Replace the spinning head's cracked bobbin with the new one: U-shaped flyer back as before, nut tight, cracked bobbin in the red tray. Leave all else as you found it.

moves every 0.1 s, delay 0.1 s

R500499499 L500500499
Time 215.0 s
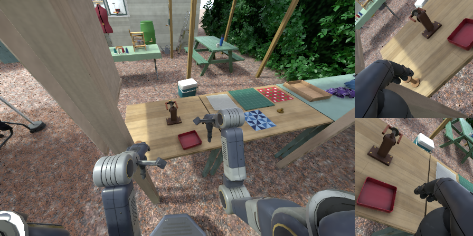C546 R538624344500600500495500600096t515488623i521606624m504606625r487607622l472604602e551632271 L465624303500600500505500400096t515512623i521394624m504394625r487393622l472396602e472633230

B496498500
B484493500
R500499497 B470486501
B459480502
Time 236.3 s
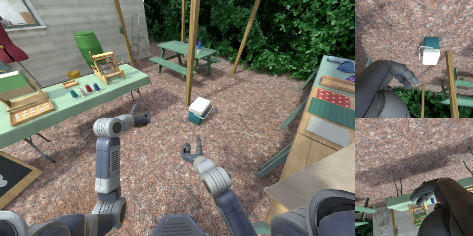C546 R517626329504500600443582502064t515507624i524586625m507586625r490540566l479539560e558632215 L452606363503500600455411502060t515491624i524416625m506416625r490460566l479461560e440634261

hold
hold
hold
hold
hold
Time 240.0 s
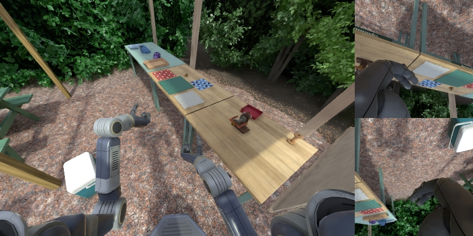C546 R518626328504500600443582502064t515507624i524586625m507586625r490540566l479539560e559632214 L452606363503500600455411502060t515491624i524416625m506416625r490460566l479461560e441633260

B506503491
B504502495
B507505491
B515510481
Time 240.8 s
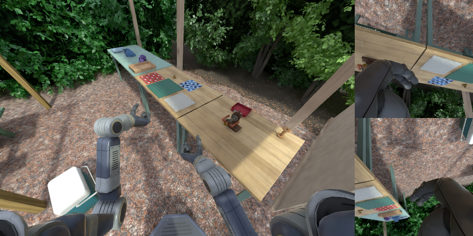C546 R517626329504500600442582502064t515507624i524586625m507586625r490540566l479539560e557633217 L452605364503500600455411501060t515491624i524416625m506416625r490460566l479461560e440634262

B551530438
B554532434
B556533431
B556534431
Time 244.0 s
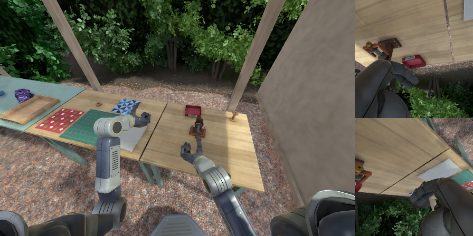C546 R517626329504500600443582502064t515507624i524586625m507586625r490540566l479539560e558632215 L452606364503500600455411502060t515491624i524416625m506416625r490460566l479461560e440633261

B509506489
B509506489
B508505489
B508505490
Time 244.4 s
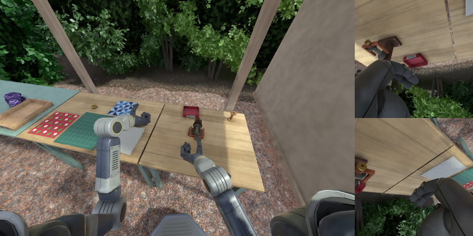C546 R518626329504500600443582502064t515507624i524586625m507586625r490540566l479539560e558632215 L452606363503500600455411502060t515491624i524416625m506416625r490460566l479461560e440633260

B508505490
B507505491
B506505491
B506505492
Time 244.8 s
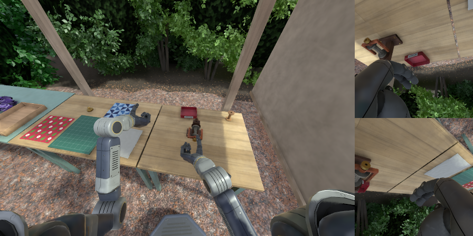C546 R517626329504500600443582502064t515507624i524586625m507586625r490540566l479539560e558632215 L452606363503500600455411502060t515491624i524416625m506416625r490460566l479461560e440633260

B506504492
B506503493
B505503494
B504503495
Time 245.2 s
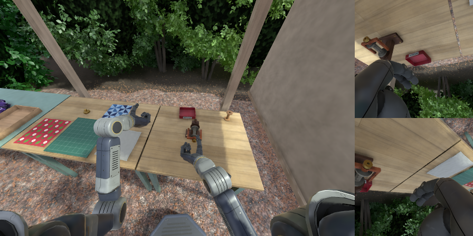C546 R518626329504500600443582502064t515507624i524586625m507586625r490540566l479539560e558632215 L452606363503500600455411502060t515491624i524416625m506416625r490460566l479461560e441633260

B503502496
B503502497
B502501498
hold
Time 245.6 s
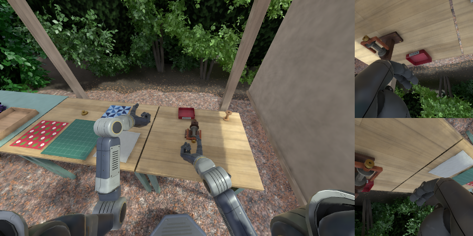C546 R518626329504500600443582502064t515507624i524586625m507586625r490540566l479539560e558632215 L452606363503500600455411502060t515491624i524416625m506416625r490460566l479461560e440633260

hold
hold
hold
hold
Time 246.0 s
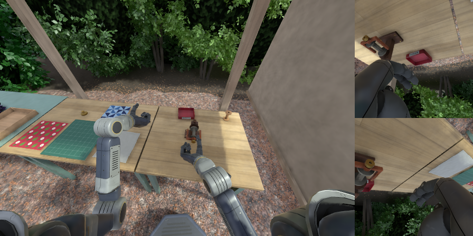C546 R517626329504500600443582502064t515507624i524586625m507586625r490540566l479539560e558632215 L452606363503500600455411502060t515491624i524416625m506416625r490460566l479461560e440633260

hold
hold
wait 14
R500501499 L500501499
R500505499e500506501 L500505499e500506500
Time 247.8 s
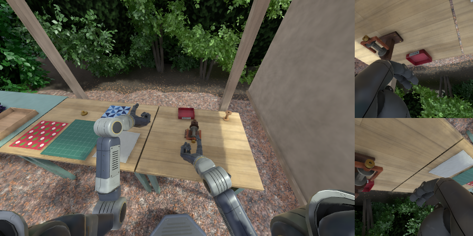C546 R517626329504500600443582502064t515507624i524586625m507586625r490540566l479539560e558633215 L452606363503500600455411502060t515491624i524416625m506416625r490460566l479461560e440633260

R500511499e500513501 L500511499e500512501
R500517499e500518501 L500517499e500518501
R500521499e500520499 L500521499e500520499
R501526499e500519497 L501525499e500522496
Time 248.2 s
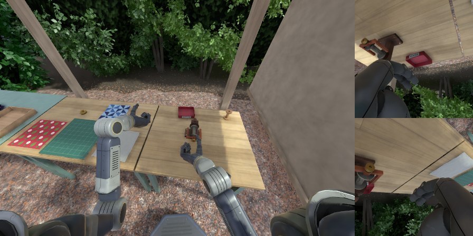C546 R517627329504500600443582502064t515507624i524586625m507586625r490540566l479539560e558632215 L452606364503500600455411502060t515491624i524416625m506416625r490460566l479461560e441634260

R501523498e500519498 L501522499e500521498
R500519498e500520501 L500519498e500520500
R500519499e500521502 L500519498e500520501
R500520500e500521501 L500520499e500520501
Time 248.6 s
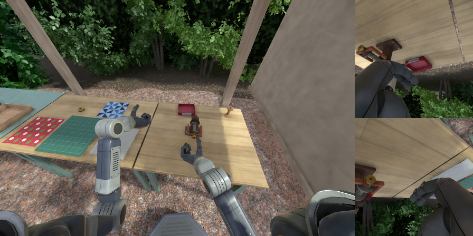C546 R518628329504500600443582502064t515507624i524586625m507586625r490540566l479539560e558632214 L452607364503500600455411501060t515491624i524416625m506416625r490460566l479461560e441634259

R500520499e500520501 L500520499e500520500
R500518499e499520501 L500518499e500519501
R500518499e499520501 L500518499e500519501
R500519499e500520501 L501519499e500519500
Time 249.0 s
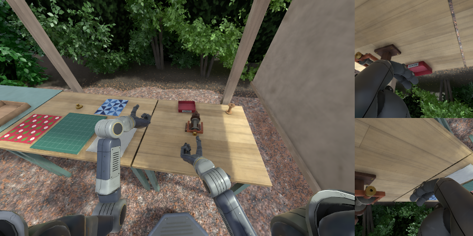C546 R518628329504500600443582502064t515507624i524586625m507586625r490540566l479539560e558632214 L452608364503500600455411502060t515491624i524416625m506416625r490460566l479461560e441634259

R500520499e500520500 L501519499e500520500
R500519499e500520501 L500518499e500520501
R500519499e500520501 L500519499e500520501
R500518499e500520501 L500519499e500520501
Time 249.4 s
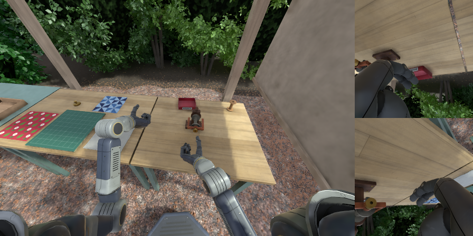C546 R517628329504500600443582502064t515507624i524586625m507586625r490540566l479539560e558632214 L452608364503500600455411502060t515491624i524416625m506416625r490460566l479461560e441634259

R500519499e500520500 L500519499e500520500
R500519499e500520501 L500518499e500519501
R501516499e499521502 L500516498e499519503
R500510499e499520504 L500510499e499516505
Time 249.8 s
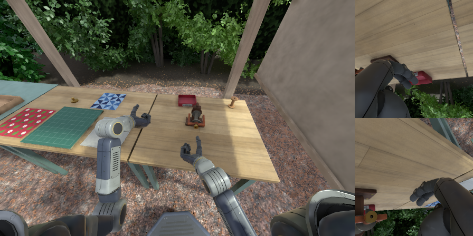C546 R517628329504500600443582502064t515507624i524586625m507586625r490540566l479539560e558632214 L452608364503500600455411502060t515491624i524416625m506416625r490460566l479461560e441634259

R500504499e499511503 L500504499e499508504
hold
hold
hold
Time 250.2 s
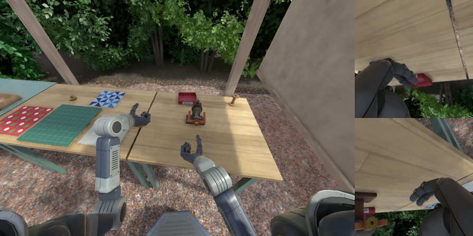C546 R517626329504500600443582502064t515507624i524586625m507586625r490540566l479539560e558633215 L452605363503500600455411502060t515491624i524416625m506416625r490460566l479461560e440633261

hold
R501501502500500502500
R502501505501501505500
R503501509501502508500
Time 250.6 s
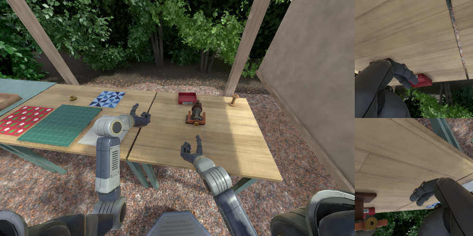C546 R518626329504500600442581502064t515507624i524586625m507586625r490540566l479539560e558633215 L452606363503500600455411502060t515491624i524416625m506416625r490460566l479461560e440633260

R505503512501502512500
R506503515501502514500
R507503517502502515500
R507503518502502516500
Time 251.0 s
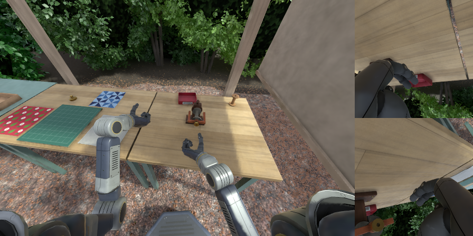C546 R520627335507500600429570505064t515507624i524586625m507586625r490540566l479539560e557633216 L452606363503500600455411502060t515491624i524416625m506416625r490460566l479461560e440633260

R507503518501502516500
R506503518501503515500
R506503517502503515500
R506502516502502514500
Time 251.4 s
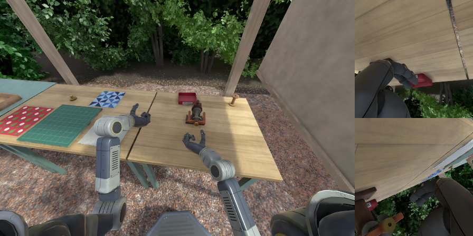C546 R523629343511500599414551510064t515507624i524586625m507586625r490540566l479539560e555634219 L452606363503500600455411502060t515491624i524416625m506416625r490460566l479461560e440633260

R505502514501502513500
R504502510501502510500
R503501506501501506500
hold
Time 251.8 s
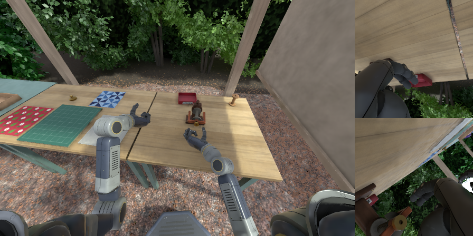C546 R525630350514500599407533514064t515507624i524586625m507586625r490540566l479539560e554635223 L452606363503500600455411502060t515491624i524416625m506416625r490460566l479461560e440633260

hold
hold
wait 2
R499500499
hold
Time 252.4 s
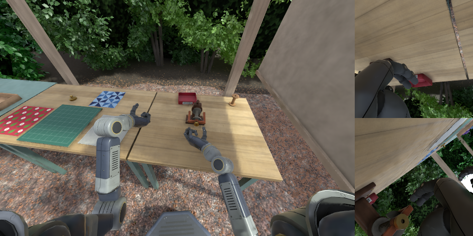C546 R526630351515500599406531514064t515507624i524586625m507586625r490540566l479539560e554635223 L452606363503500600455411502060t515491624i524416625m506416625r490460566l479461560e440633260

hold
hold
R500499501t500505500i500495500m500495500
R501499504
R502499509t500505500i500495500m500495500
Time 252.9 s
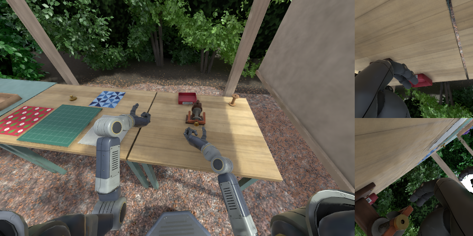C546 R525630351515500599406531514060t515509624i524584625m506584625r490540566l479539560e554636224 L452606363503500600455411502060t515491624i524416625m506416625r490460566l479461560e440633260

R502500512t500505500i500495500m500495500
R502500513500499501500t500504500i500495500m500495500
R502499513t500504500i500495500m500495500
R501499510500500500500t500504500i500495500m500495500
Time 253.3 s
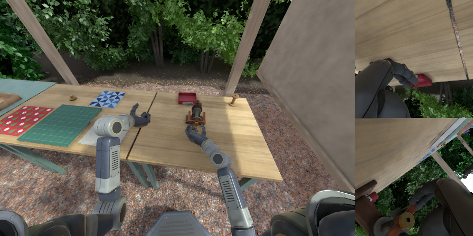C546 R526630357514500599406531513048t515515624i524578625m506578625r490540566l479539560e553637229 L452606363503500600455411502060t515491624i524416625m506416625r490460566l479461560e440633260

R501499505t500504500i500495500m500495500
R501499501t500504500i500495500m500495500
Rt500504500i500495500m500495500
Rt500504500i500495500m500495500
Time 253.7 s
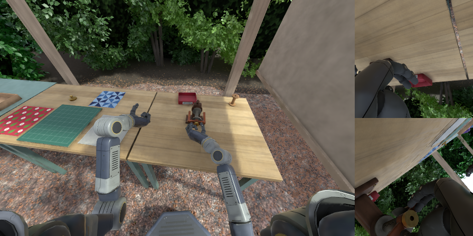C546 R526630359514500599406531513038t515519624i524572625m506572625r490540566l479539560e552637232 L452606363503500600455411502060t515491624i524416625m506416625r490460566l479461560e440633260

Rt500504500i500495500m500495500
Rt500504500i500495500m500495500
Rt500504500i500495500m500495500
Rt500504500i500494500m500495500
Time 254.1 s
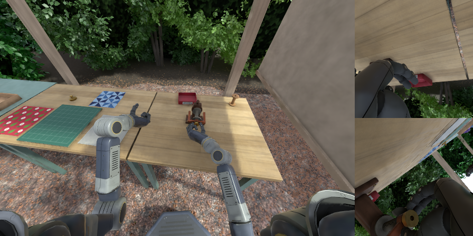C546 R526630359514500599406531513027t515524624i524566626m506566625r490540566l479539560e552637232 L452606363503500600455411502060t515491624i524416625m506416625r490460566l479461560e440633260

Rt500505500i500499500m500499500
Rt499500500i500498500m500499500
R501499500500500498500t501513497i499492498m500493497r500500499l500500499 L501499499
R499500500498500485500t502526491i498485495m499486494r500500497l501500497
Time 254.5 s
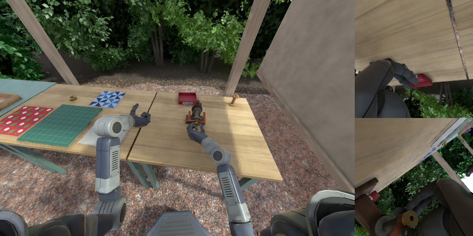C546 R526630359514500599406531513024t515526625i524564626m506565626r490540566l479539560e552637232 L452606363503500600455411502060t515491624i524416625m506416625r490460566l479461560e440633260

R499500499496500471500t504536485i497481492m499482491
R499500499495500463500t503535485r500500497
R500500499494500460500t500535485i496482493m499483492r500500497l501500497
R500500499493500458500t497535485
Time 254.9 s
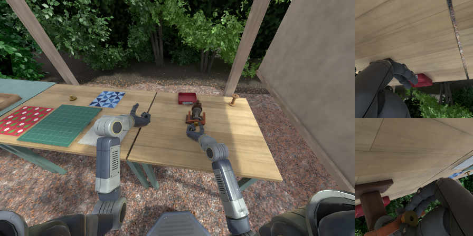C546 R526630360514500599429570510018t522528624i524561625m506560624r490540563l479539557e551638237 L452606363503500600455411502060t515491624i524416625m506416625r490460566l479461560e440633260

R500500499494500457500t494534485m500486493r500500497
R500499499496500468500i498481493m501487494r500501497l500500498
R500499499498500485500t491533486l500500498
hold
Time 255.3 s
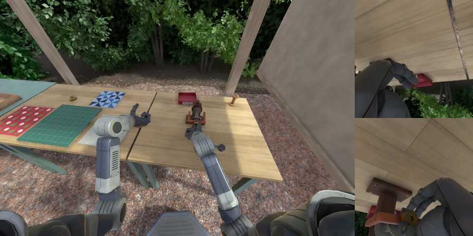C546 R527630359514500599473596504017t523529624i522562625m505560625r490540560l479539554e549638246 L452606363503500600455411502060t515491624i524416625m506416625r490460566l479461560e440633260

R499499499500500500500t493534485m500485493r500501498l500501498
hold
Rt496534485i498482493m501482492r500501498
hold
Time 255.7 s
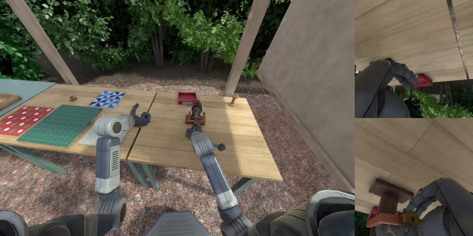C546 R527630359514500599475597503018t517529624i523561625m504562625r490541557l478540552e549637247 L452606363503500600455411502060t515491624i524416625m506416625r490460566l479461560e440633260

Rt496534485i498483493r500501499l500501499
hold
Rt498528489i498487495m498485493
Rt501511497i499496499m499494498
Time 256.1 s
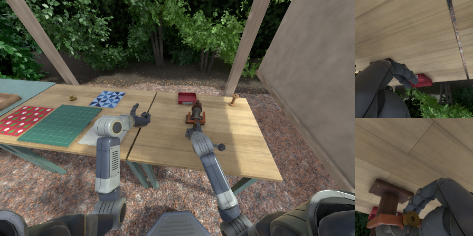C546 R527630359514501599475597503019t513528624i524559625m508563626r490542556l478541551e549637247 L452606363503500600455411502060t515491624i524416625m506416625r490460566l479461560e440633260

Rt503499500i500501500m500499500r500499500l500499501
R497498500t503498500i499503500m500501500
Rt501497500i499504500m500502500
Rt500497500i499504500m500504500
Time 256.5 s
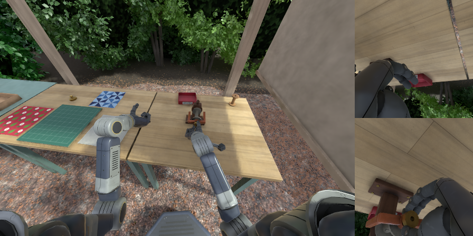C546 R527630359514501599475597503024t516526624i524563625m508565626r490541557l478540552e549637247 L452606363503500600455411502060t515491624i524416625m506416625r490460566l479461560e440633260

Rt499491500i500512500m500511499r500500503l500500502
Ri500515499m499511499r500499504l501499503
Rt500494500i500512499m499508499r500499507
Ri500504500l501499505
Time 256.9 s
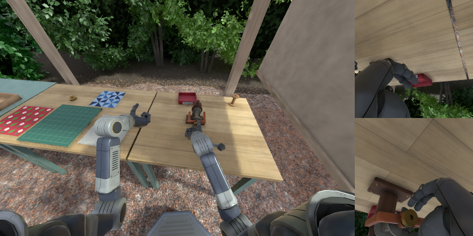C546 R526630359514500599474597503043t515518624i524576625m507576625r490541560l478540554e549637247 L452606363503500600455411502060t515491624i524416625m506416625r490460566l479461560e440633260

R500501499i500499501m499500500r500500504
R499506500
R497510501r500500502l500500502
R492509501500500502500t500501500i500499500
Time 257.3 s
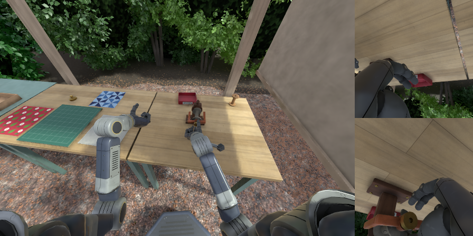C546 R526632360514500599474597504046t515517624i524577626m506577625r490540565l479539558e549637247 L452606363503500600455411502060t515491624i524416625m506416625r490460566l479461560e440633260

R487505501501500504500
R486507501501500504500
R489512501500500504500t499506500
R495515500500500504500
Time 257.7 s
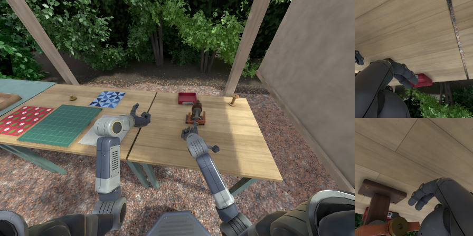C546 R521635361514499599469595505049t514513624i524576626m506576625r490540566l479539559e549638247 L452606363503500600455411502060t515491624i524416625m506416625r490460566l479461560e440633260

R500516498500500505500t502507500
R507513498500500505500
R512508497501500504500t504503500
R515501497501500505500
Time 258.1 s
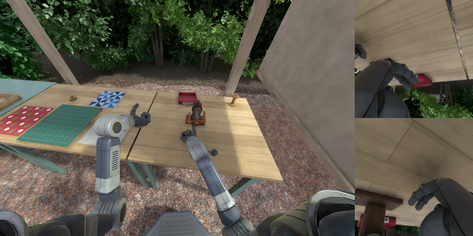C546 R521641360514500599463593505041t514521624i524576626m506576625r490540566l479539559e550638244 L452606363503500600455411502060t515491624i524416625m506416625r490460566l479461560e441633260

R515495498501500505500t503498500
R512489499501500504500
R508484499501500504500t501493501
R502482500501500505500t499491501
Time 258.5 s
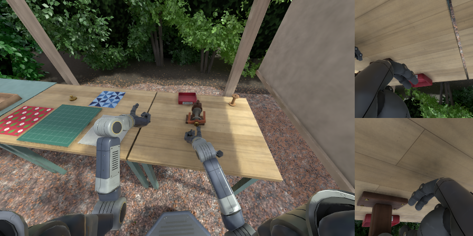C546 R526639359514500599457590506037t519525624i524576626m506576625r490540566l479539559e551638240 L452606363503500600455411502060t515491624i524416625m506416625r490460566l479461560e440633260

R495482500501500505500t496490501
R489485501501500504500t495492500
R484491501501500504500t494495500
R482498501501500504500t494499500
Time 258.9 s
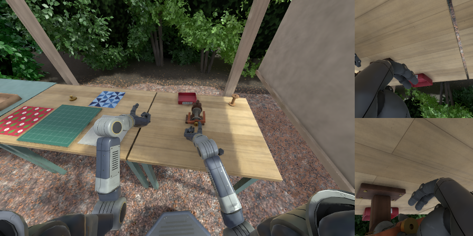C546 R524633360515500599451587507049t519513625i524576626m506576625r490540566l479539559e550638242 L452606363503500600455411502060t515491624i524416625m506416625r490460566l479461560e440633260

R483504501500499504500t494503500
R488510500500499504500t496505500
R493513499501500504500t499507500
R499514499501500504500t501506500
